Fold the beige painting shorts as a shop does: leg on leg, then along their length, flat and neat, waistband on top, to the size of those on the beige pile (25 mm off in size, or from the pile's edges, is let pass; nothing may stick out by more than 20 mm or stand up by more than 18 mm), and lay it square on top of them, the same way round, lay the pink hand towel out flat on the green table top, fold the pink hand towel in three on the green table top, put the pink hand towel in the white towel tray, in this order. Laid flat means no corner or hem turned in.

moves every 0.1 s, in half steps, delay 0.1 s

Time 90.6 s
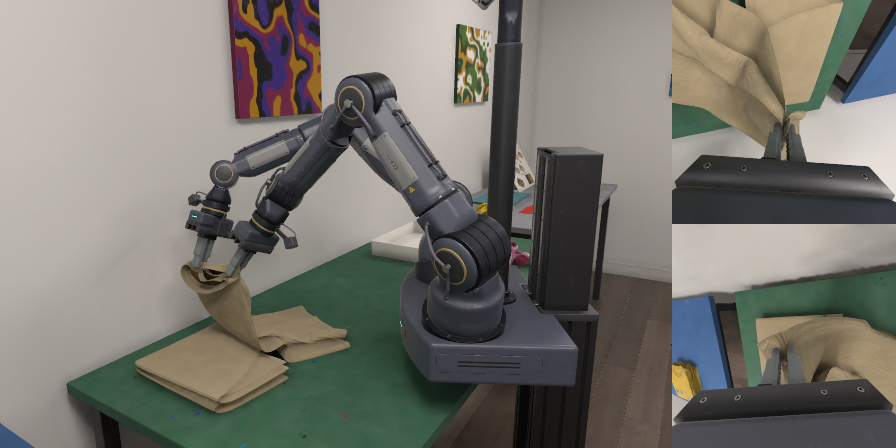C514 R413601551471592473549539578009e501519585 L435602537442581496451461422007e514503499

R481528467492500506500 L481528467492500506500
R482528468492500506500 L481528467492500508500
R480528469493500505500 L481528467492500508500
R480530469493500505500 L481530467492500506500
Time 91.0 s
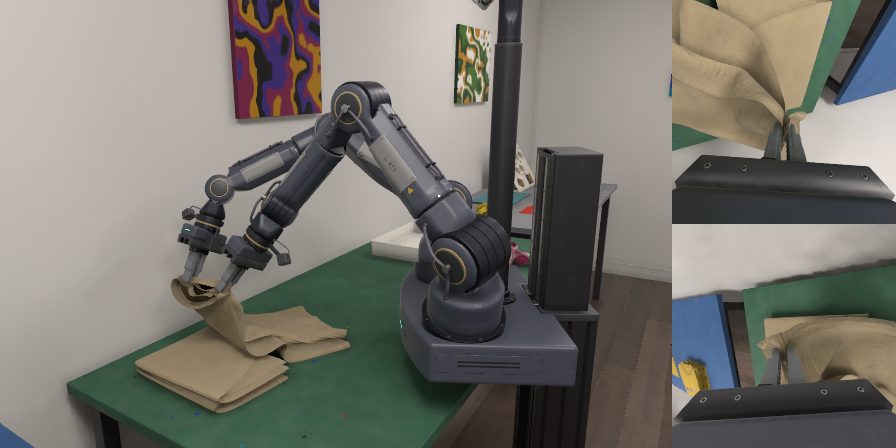C514 R408608544467589467548545575009e497525584 L431609530439579492452455424007e512506504

R481530467492500506500 L480530467492500506500
R481530467490502507500 L481528467492500506500
R481530467492502508500 L482528468492500506500
R481528467492500508500 L481530467492500506500
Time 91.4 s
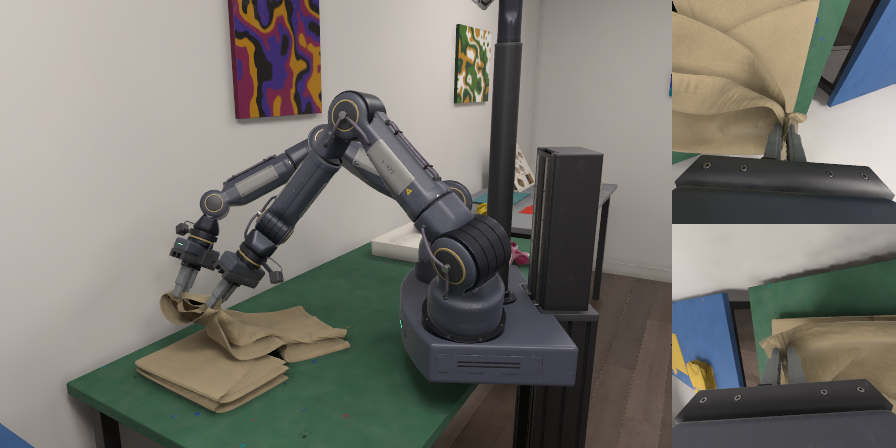C514 R403615537464585462546551572009e493532582 L426615523436576487454449427007e510511510

R481528465492500506500 L481530465492500506500
R480528467492500506500 L481528465492500506500
R479526466492500506500 L480526467492500506500
R479522466490500507500 L479524466492500506500
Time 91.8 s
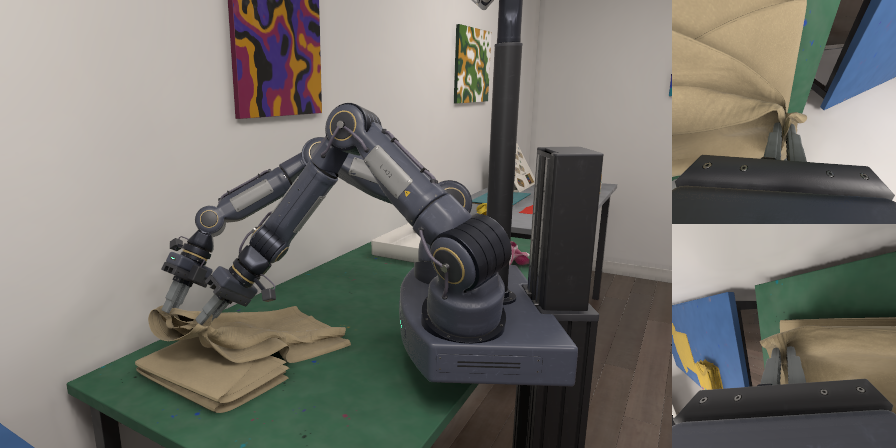C514 R399622530461581457544557569009e489540580 L421622516433572483456443431007e509518517

R478520464490500507500 L478520464490500507500e489538524
R478518464490500507500 L480518463490498507500e488540523
R479518461492500506500 L479518461492498506500e491544525
R476516460492500508500 L476516460492500506500e491546525
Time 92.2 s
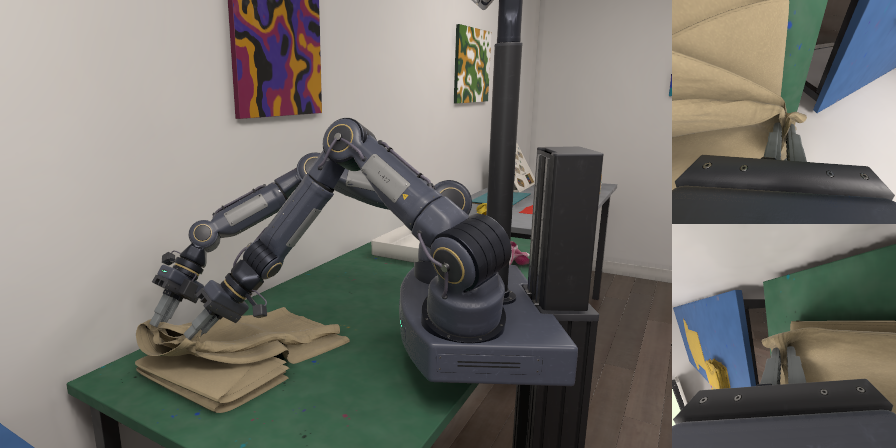C514 R394627522458577452541564565009e486550577 L416627508430568478459436435007e507526523

R476514460491500508500 L476514460490500507500e482538510
R478512464490500507500 L477512462491500508500e472526490
R482510468493500505500 L481510467492500508500e471520484
R487504475495500504500 L486506473495500504500e481516491
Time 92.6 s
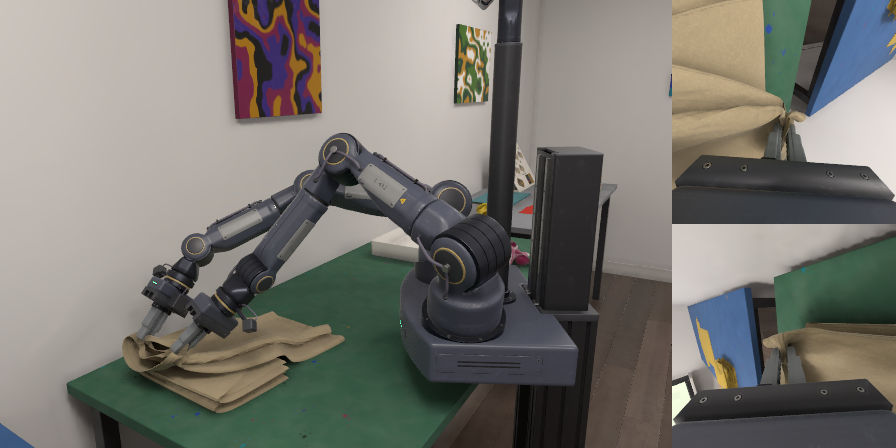C514 R388631514454571447538570560009e484560572 L411631500427563473462430439007e504534525

R493502483495502504500 L492502482496500502500
R499500492 L496500491
R501498497
hold
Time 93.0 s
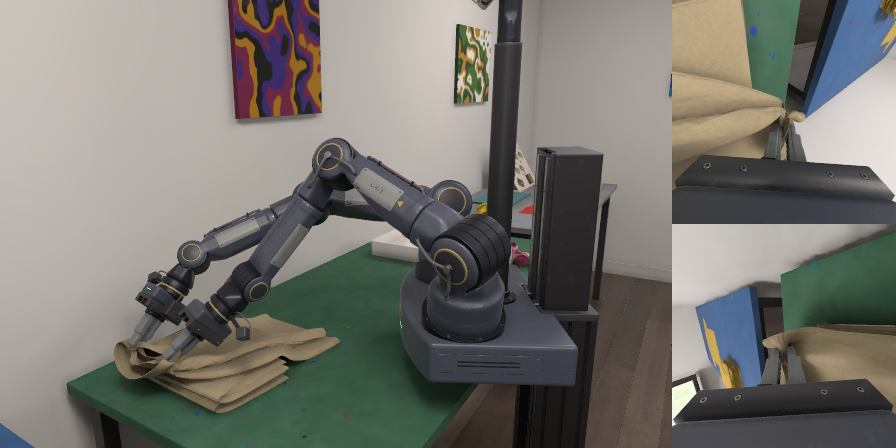C514 R386632510452569445537572558009e484565568 L409632496426561472463428441007e501536524

hold
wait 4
R502496499500498500510
R503496501500498500511
R504496500500500500500
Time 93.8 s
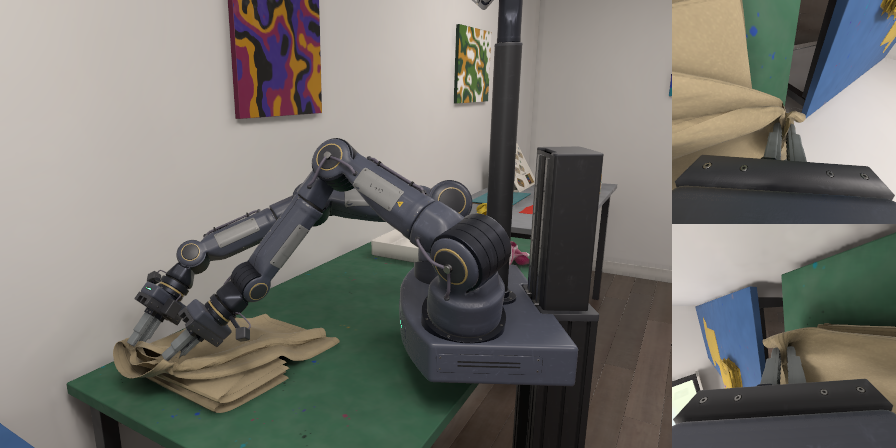C514 R386631510453569445537572558009e484565568 L408632496426561472463428441007e501536524

R504496500500500500517
R504496500
R505494502500500500503
R508488508504500498500 L502498499504500498500
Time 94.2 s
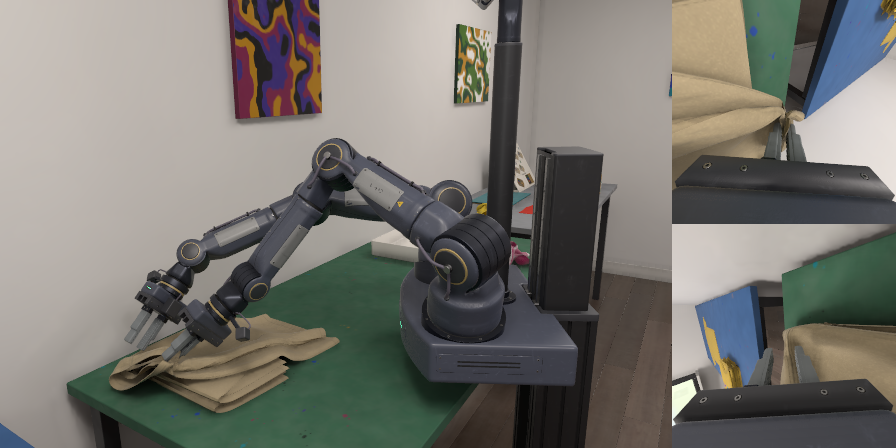C514 R386631511453569445537572559030e484565568 L408632496426561472463428441007e501536524

R512480512506500498503 L502498499509500496500
R515478511505500496500 L503500497510502493500
R516478513505500496504 L503500497508502494500
R514478513505500496500 L502500499508500494500
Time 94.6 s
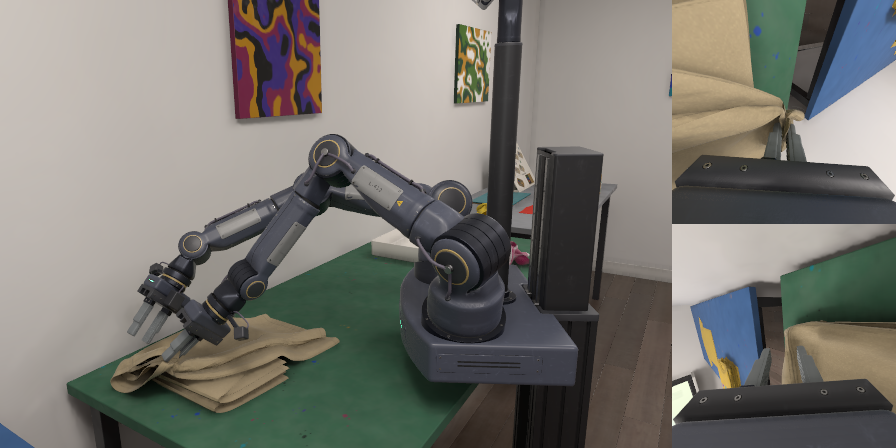C514 R388628513454572447539569561040e484559570 L408632496429566476460433437007e500533520

R515478515507500495506 L503500501510500493500
R522480521508500494500 L502502499512500493500
R530482529510500493506 L501504497514500492500
R531482532510500493500e514452507 L502504499514500492500
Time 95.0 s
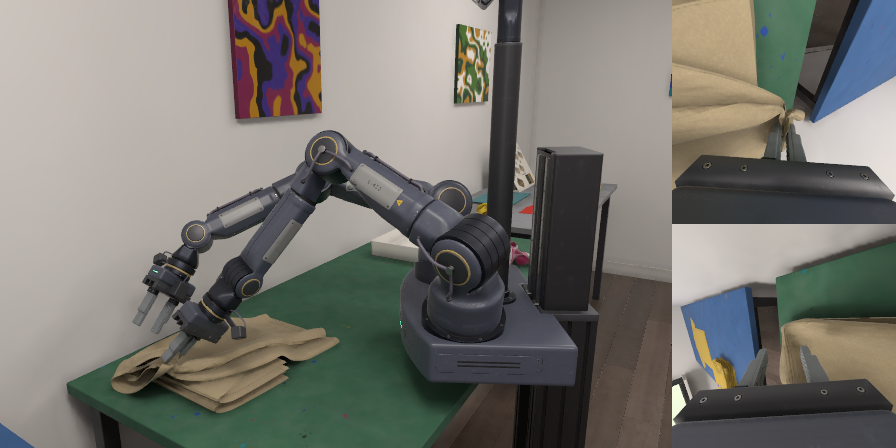C514 R392623517457576451541565564052e485552572 L408633496432571481457441432007e498531517

R531482532510500493506e512456503 L504502500514500492500
R533480532512500493500e510462509 L504500498516500491500
R532482534512500493506e513464510 L502502499516500491500
R532484534512500493500 L502504499514500492500
